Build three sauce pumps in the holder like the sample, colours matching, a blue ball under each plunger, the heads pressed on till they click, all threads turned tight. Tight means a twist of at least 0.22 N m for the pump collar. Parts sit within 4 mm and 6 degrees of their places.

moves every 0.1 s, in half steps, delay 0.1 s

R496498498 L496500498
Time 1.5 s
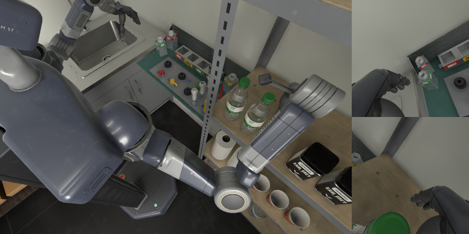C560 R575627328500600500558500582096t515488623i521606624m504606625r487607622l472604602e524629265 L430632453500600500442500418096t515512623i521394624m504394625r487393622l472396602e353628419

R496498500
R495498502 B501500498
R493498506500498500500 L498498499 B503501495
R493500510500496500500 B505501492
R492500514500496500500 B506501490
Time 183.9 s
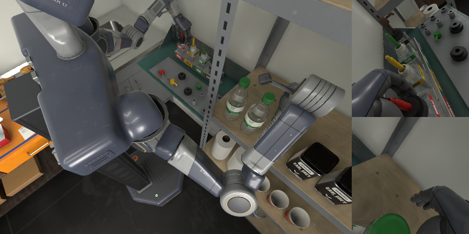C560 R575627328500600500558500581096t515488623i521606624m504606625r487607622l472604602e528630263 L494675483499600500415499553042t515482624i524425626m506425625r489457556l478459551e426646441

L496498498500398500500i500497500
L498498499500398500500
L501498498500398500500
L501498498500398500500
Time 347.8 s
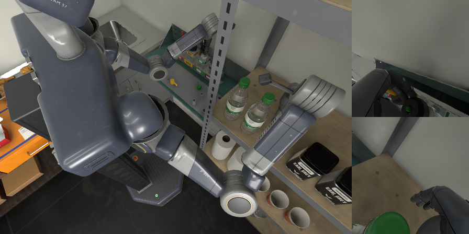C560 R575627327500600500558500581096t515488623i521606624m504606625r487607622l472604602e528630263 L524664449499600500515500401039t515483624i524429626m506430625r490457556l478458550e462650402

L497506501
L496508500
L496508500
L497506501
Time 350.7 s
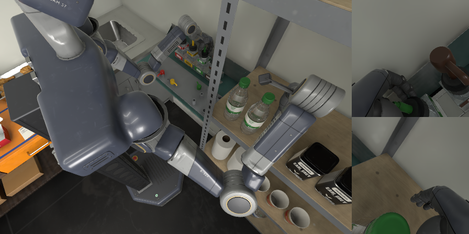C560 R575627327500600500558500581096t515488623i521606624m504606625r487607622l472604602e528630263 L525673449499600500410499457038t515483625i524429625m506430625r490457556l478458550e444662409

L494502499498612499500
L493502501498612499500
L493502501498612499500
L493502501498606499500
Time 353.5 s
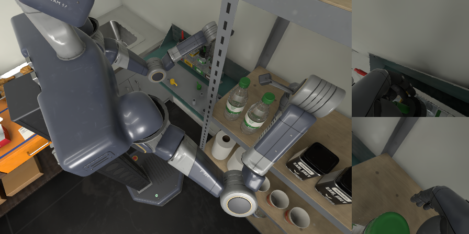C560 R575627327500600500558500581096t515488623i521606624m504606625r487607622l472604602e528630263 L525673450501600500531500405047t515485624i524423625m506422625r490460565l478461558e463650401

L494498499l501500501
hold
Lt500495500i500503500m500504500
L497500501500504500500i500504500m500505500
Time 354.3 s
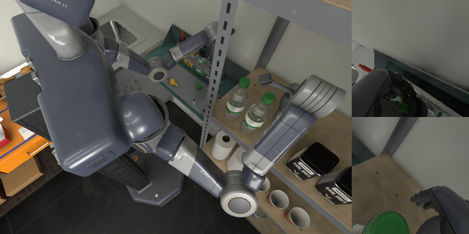C560 R575627327500600500558500581096t515488623i521606624m504606625r487607622l472604602e528630263 L525673450500600500510500401042t515483625i524427625m506425625r490460566l479461559e457656401

L494500499498600499500t501482497i499506499m500508498r500500497l500500497
L496500500498602499500t501479495i499509498m499510497
L497500501500602500500t500481496i499510498r500500497
L496500500501602498500t500480496i499511498m500512497r500500497l501499498
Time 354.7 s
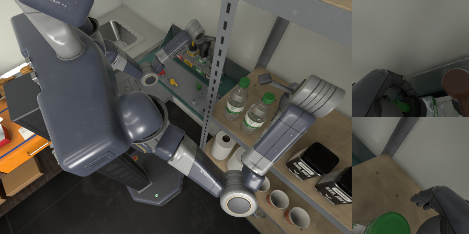C560 R574627327500600500558500581096t515488623i521606624m504606625r487607622l472604602e528630263 L524673449499600499438499421038t516480624i524427625m506426625r490460563l479461557e446663404

L496500500499602497500l501499498
L497498501498600499500m500511497r500500497l501499498
L497498501498600499500i499509498r500499497l500500498
L496500500498602499500
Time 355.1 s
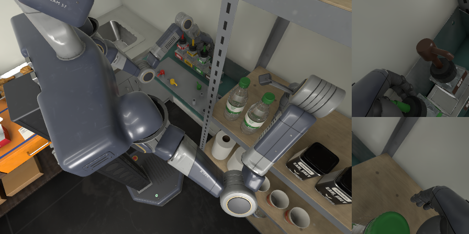C560 R575627327500600500558500581096t515488623i521606624m504606625r487607622l472604602e528630263 L524673449499600500401499486038t516480625i524428625m506427625r490460560l479460554e444660413

L495500502498602499500t500479495r500499497l500500498
L497498503498602499500
L496498500498596499500
L496498500498560499500t499479495r500499499l500499499
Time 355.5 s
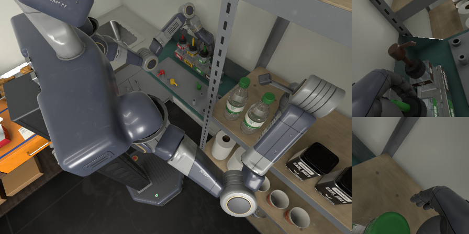C560 R575627327500600500558500581096t515488623i521606624m504606625r487607622l472604602e528630263 L524673449500600501419499558038t516480625i524428625m506427625r490459557l479460552e450648425

hold
Lt499483496i499508499m500509498
Lt499486497i499506499m500507498r500499499l500499499
hold
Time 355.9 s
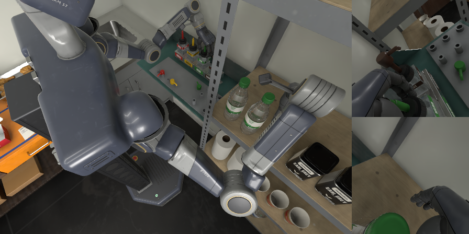C560 R575627327500600500558500581096t515488623i521606624m504606625r487607622l472604602e528630263 L524673449500600500430500571038t515480624i524427625m506426625r490458556l478459551e451646426

Lt500489498i499505499m500506498
L497498501500498500500t500496500i500502500m500502500
L497498501502488501500t500501500i500499500m500499500r500501501l500501501
L498500499502454501500t500502500i500498500m500498500
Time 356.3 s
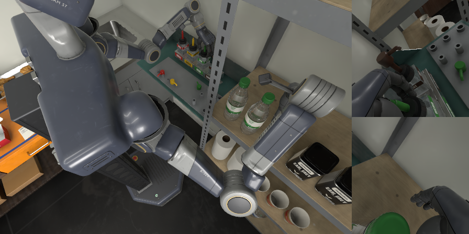C560 R575627328500600500558500581096t515488623i521606624m504606625r487607622l472604602e528630263 L524673450500600500427499568041t515482625i524427626m506425626r490457556l478458551e451647426

L496500498500418500500t500503500i500497500m500497500
L496498498500402500500t501503500i500496500m500497500
L498498499500398500500
L498500499500398500500m500499500r500500501l501500501
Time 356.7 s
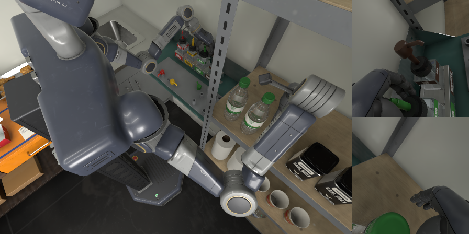C560 R574627327500600500558500581096t515488623i521606624m504606625r487607622l472604602e528630263 L524673449499600500400499507047t515485625i524422626m506422625r490458557l478459552e444659415

L498500499500400500500r500502503l500500503
L500500500500400500500r500501506l501501503
L500500500500398500500t500499500r500500504l501503504
L498498499500398500500r500500503l501502503
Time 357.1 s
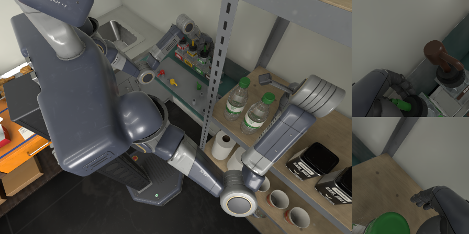C560 R575627327500600500558500581096t515488623i521606624m504606625r487607622l472604602e528630263 L524673449500600499424499435048t515485625i524422626m506422625r490460562l479460555e444663406

L497498501500398500500r500500502l501501503
L499500502499398502500
L499500502499398502500r500500502l500500502
L497500501501398503500r500500502
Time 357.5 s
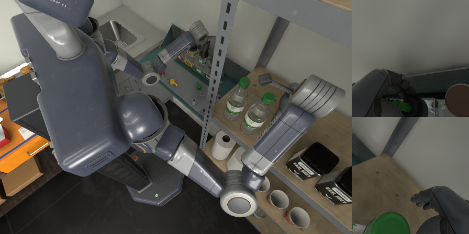C560 R575627327500600500558500581096t515488623i521606624m504606625r487607622l472604602e528630263 L524673450501600499490499400047t515484625i524422626m506422625r490460564l479461558e454658402

L496498500502406501500
L496496498500442500500r500500501l500499501
L496498498500480500500
hold
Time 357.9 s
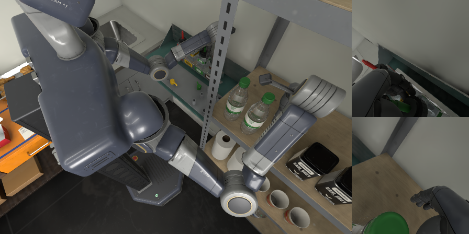C560 R575627327500600500558500581096t515488623i521606624m504606625r487607622l472604602e528630263 L525673450500600500535500406047t515484625i524422626m506422625r491460565l479461559e463650401

hold
hold
hold
L499500502
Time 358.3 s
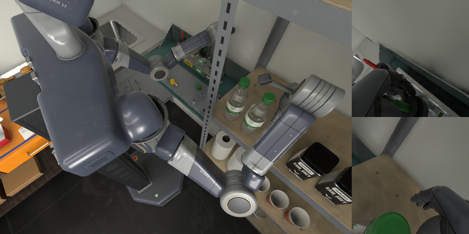C560 R575627327500600500558500581096t515488623i521606624m504606625r487607622l472604602e528630263 L524673450500600500535500406047t515484625i524422626m506422625r491460566l479461559e463650401

hold
hold
L495500502
hold
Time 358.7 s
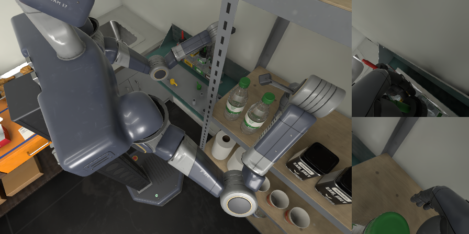C560 R575627327500600500558500581096t515488623i521606624m504606625r487607622l472604602e528630263 L524673450500600500535500406047t515484625i524422626m506422625r491460566l479461559e463650401

hold
L496498498500504500500t500495500i500506500m500505500
L497498497500514500500
L498500499498546499500t500495500i500506500m500505500
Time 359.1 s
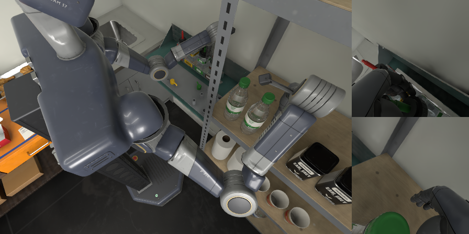C560 R575627327500600500558500581096t515488623i521606624m504606625r487607622l472604602e528630263 L525673449500600500530500405042t516482625i524426626m506425626r491460566l479461559e462651401

L497500501498582499500t500499500i500501500m500501500
L496500500500598500500t500491498i499504499m500503499l500500499
L494498499500600500500t500483496i499507498m500507497r500500497l500500497
L496498500500602500500t500478495i499510498m500509497l501500497
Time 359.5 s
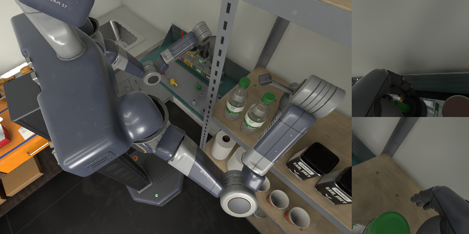C560 R574627327500600500558500581096t515488623i521606624m504606625r487607622l472604602e528630263 L524674449499600499464499407039t516481624i524427625m506426625r491460565l479461558e450661402

L497498501501602498500
L497498501499600497500i499511498m500510497r499500497l501499498
L496498500498600499500l500500498
L496498500500602500500r500500497l500500498
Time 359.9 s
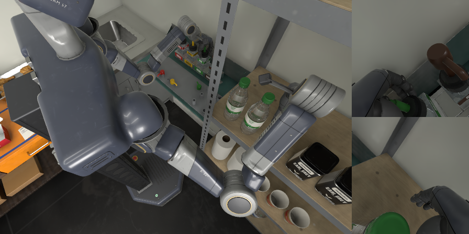C560 R575627327500600500558500581096t515488623i521606624m504606625r487607622l472604602e528630263 L524674449499600500409499458038t516480624i524427625m506426625r490460561l479460555e443663408

L497498501499602497500r500499497l500500498
L497498501498602499500
L496496500498602499500r500499497l500499498
L496496500498602499500
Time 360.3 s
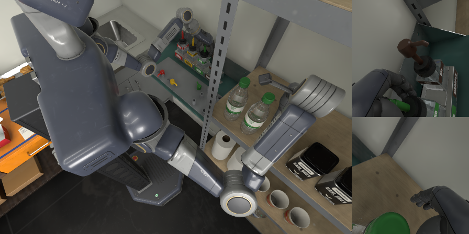C560 R575627327500600500558500581096t515488623i521606624m504606625r487607622l472604602e528630263 L524674449499600500406499533038t516480624i524427625m506426625r490459558l479460553e446655419

L497496503498594499500
L497496501498558499500r500499499l500499499
L496496500500520500500
L495498498500504500500
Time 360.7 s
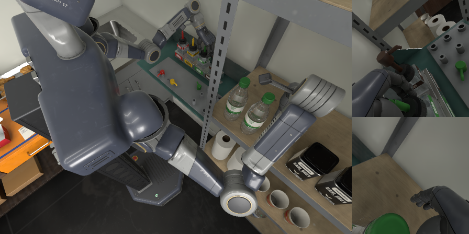C560 R575627328500600500558500581096t515488623i521606624m504606625r487607622l472604602e528630263 L524674449499600500430499571038t516480624i524427625m506426625r490458557l478459552e451646426

L496496498r499499499l500500499
hold
hold
hold
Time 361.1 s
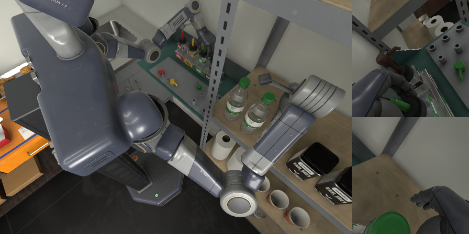C560 R574627327500600500558500581096t515488623i521606624m504606625r487607622l472604602e528630263 L524673449499600500430500571038t516480624i524427625m506426625r490457556l478458551e452646426

hold
hold
hold
hold
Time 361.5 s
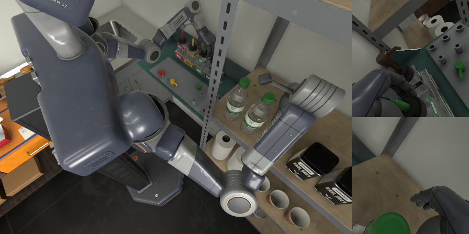C560 R575627328500600500558500581096t515488623i521606624m504606625r487607622l472604602e528630263 L524673449499600500430499571038t516480624i524427625m506426625r490457556l478458551e452646426

hold
L496498498500498500500t500490498i499505499m500505499
L496498498500488500500t500499500i500501500m500501500
L498498499500454500500t500502500i500498500m500499500
L498498499500418500500t500502500i500497500m500497500
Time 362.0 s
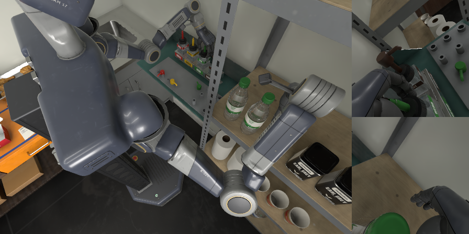C560 R575627328500600500558500581096t515488623i521606624m504606625r487607622l472604602e528630263 L524673449499600500424499565040t515482624i524427625m506426625r490457556l478458551e450649424

L496498498500402500500t501503500i500496500m500496500
L496498500502398501500
L498500499502398501500t500502500i500498500m500499500
L500500500500398500500r500501502l500501501
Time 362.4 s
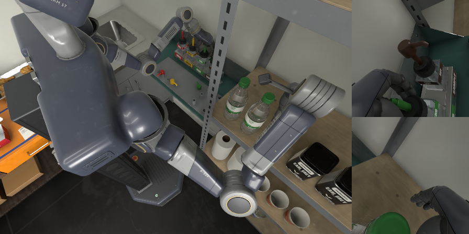C560 R574627327500600500558500581096t515488623i521606624m504606625r487607622l472604602e528630263 L524673449499600500400499497047t516484624i524423625m506422625r490457556l478458551e443661412

L500500500500398500500t499500500r501503503l501503503
L500498500500400500500r500502506l501502505
L498500499500400500500r500501504
L497500501502398501500r500500503
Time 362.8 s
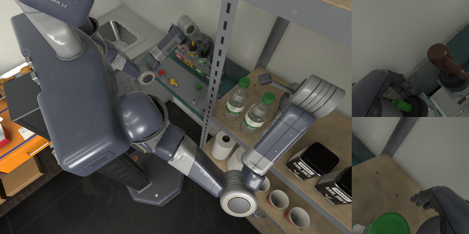C560 R575627327500600500558500581096t515488623i521606624m504606625r487607622l472604602e528630263 L524673449500600499430499428047t515485624i524422625m506422625r490460560l478461554e445663404

L499500502502398501500r500500502l500499503
L499498502499398502500r500500502
L497498501499398502500r500500502l500500503
L496498500500404500500r500500502
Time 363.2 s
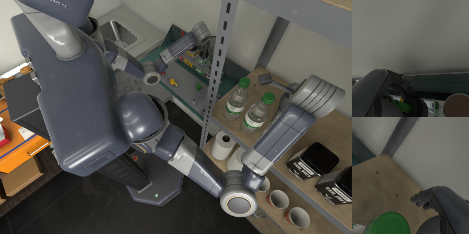C560 R575627327500600500558500581096t515488623i521606624m504606625r487607622l472604602e528630263 L525673450500600499500499400047t515485624i524422625m506422625r490460563l478460558e458654401

L496498498502442501500r500500502
L496498498500480500500r500500502l501500501
hold
hold
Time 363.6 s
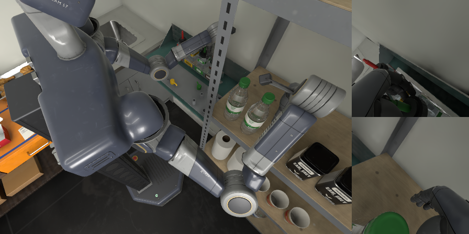C560 R575627327500600500558500581096t515488623i521606624m504606625r487607622l472604602e528630263 L525673449500600500536499407047t515485624i524422625m506422625r490460565l479461559e463649401

hold
hold
L499500502
L497500503
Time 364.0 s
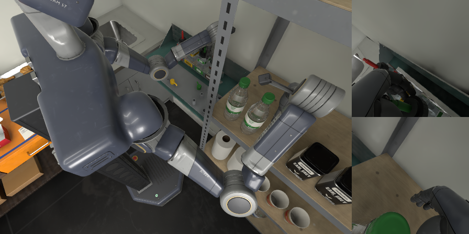C560 R575627327500600500558500581096t515488623i521606624m504606625r487607622l472604602e528630263 L524673449501600499535499406047t515485624i524422625m506422625r490460566l479461560e463649401

hold
L496500500
hold
hold
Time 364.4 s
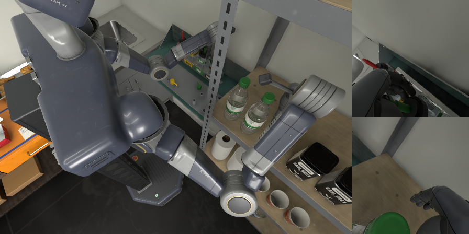C560 R575627327500600500558500581096t515488623i521606624m504606625r487607622l472604602e528630263 L524673450501600499535499406047t515485624i524422625m506422625r490460566l479461560e463649401

L498500499502504501500t500495500i499505500m500505500
L498498499502514501500
L497498501500548500500t500495500i500505500m500505500
L497500501500582500500t500499500i500501500m500501500
L496500500500598500500t500492499i500503499m500503499r500500499l500500499
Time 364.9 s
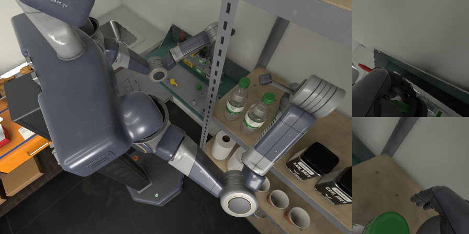C560 R575627327500600500558500581096t515488623i521606624m504606625r487607622l472604602e528630263 L525674449500600500510500401041t515482625i524426626m506426626r490460566l479461560e456656401

L494500499500602500500t501484497i499507499m500507498r500500497l500500497
L496500500498602499500t501478495i499510498m500509497
L497500501498602499500t500480495m500509497r500500497
L497500501500600500500t500479495i499511498m500511497r500500497l501499498
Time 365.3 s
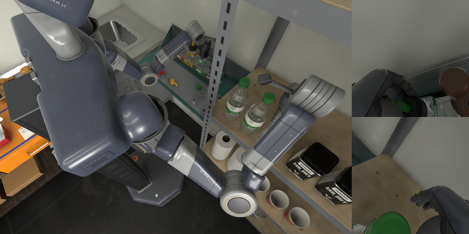C560 R574627327500600500558500581096t515488623i521606624m504606625r487607622l472604602e528630263 L525674449499600499438499421039t516480624i524427625m506426625r490460563l479461557e445663404

L496500500501600498500l501499498
L496500500498602499500r500500497l501499498
L497498503498602499500r500500497l500500498
L497500503498602499500
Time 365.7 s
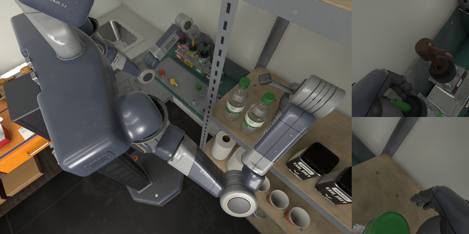C560 R574627327500600500558500581096t515488623i521606624m504606625r487607622l472604602e528630263 L524674449499600500401499486039t516480624i524427625m506427625r490460560l479459555e444661413

L497500501498602499500m500510497r500499497l500500498
L496500500497602501500
L496498500497596501500
L496498500498560499500t499479495r499499499l500499498
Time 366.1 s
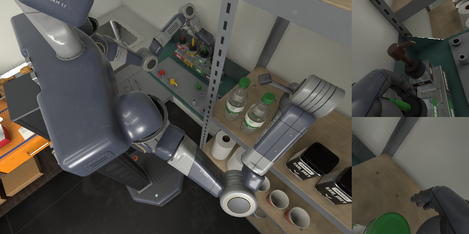C560 R574627327500600500558500581096t515488623i521606624m504606625r487607622l472604602e528630263 L524674449499600500419500558039t516480624i524427625m506427625r490459557l479459553e450648425

hold
L496498500
Lr500498499
Lt500485497i499508499m500508498r500499499
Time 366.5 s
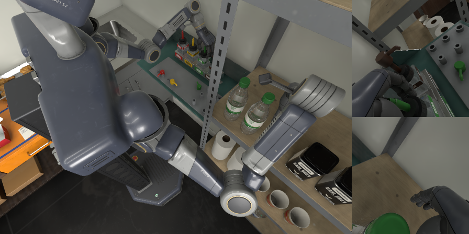C560 R575627327500600500558500581096t515488623i521606624m504606625r487607622l472604602e528630263 L524674449500600499430500571038t515480624i524427625m506426625r490458556l478459551e451646426

L498498499500498500500t500495499i500503499m500503499r501500500
L498498499500488500500t500501500i500499500m500499500r500501501
L498500499502454501500t500502500i500498500m500498500
L498500499502418501500t500503500i500496500m500497500
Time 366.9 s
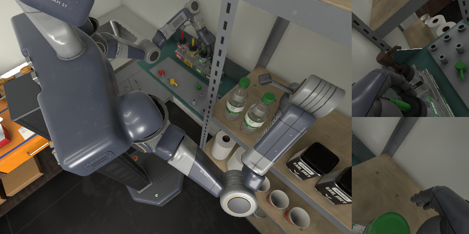C560 R575627328500600500558500581096t515488623i521606624m504606625r487607622l472604602e528630263 L524674449500600500424500565042t515482624i524426625m506425625r490458556l478458551e449650424

L496498498500402500500m500497500
L496498498500398500500m500498500l500500501
L498500499500398500500r500500503l500500503
L500500500500398500500r500501504l500501503
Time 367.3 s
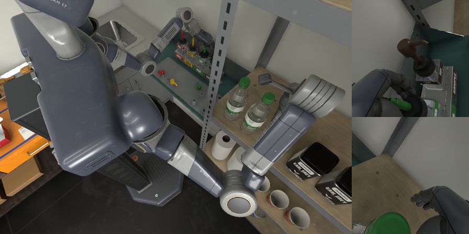C560 R574627327500600500558500581096t515488623i521606624m504606625r487607622l472604602e528630263 L524674449499600500400499497047t515484624i524423625m506422625r490458557l478459551e443661412

L500498500500400500500l501502506
L500498500500400500500r500501506l500501503
L498500499502398501500l500500503
L497500501502398501500r500500504l500500502
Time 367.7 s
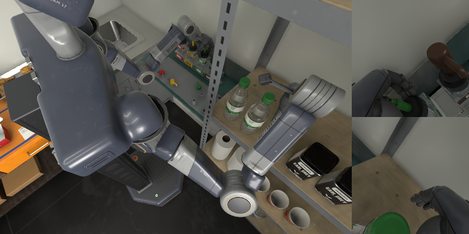C560 R575627327500600500558500581096t515488623i521606624m504606625r487607622l472604602e528630263 L524674449500600499430500429047t515485624i524423625m506422625r490460563l478460556e445663404

L499498502500398500500r500500502
L497500501499398502500
L497500501499398502500l501500501
L497498501502406501500
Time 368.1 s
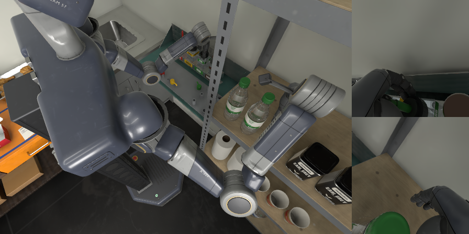C560 R575627327500600500558500581096t515488623i521606624m504606625r487607622l472604602e528630263 L524674450500600500500500400047t515485624i524423625m506422625r490460566l478460558e458655401

L496498498502442501500
L496498498500480500500l500501501
Li499500500
hold
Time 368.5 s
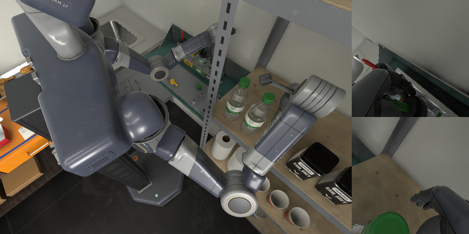C560 R575627327500600500558500581096t515488623i521606624m504606625r487607622l472604602e528630263 L525674449500600501535500406047t515485624i524423625m506422625r490460566l479461559e463650401

hold
L497500501
Lt500495500i500505500m500505500
L497500501498504499500
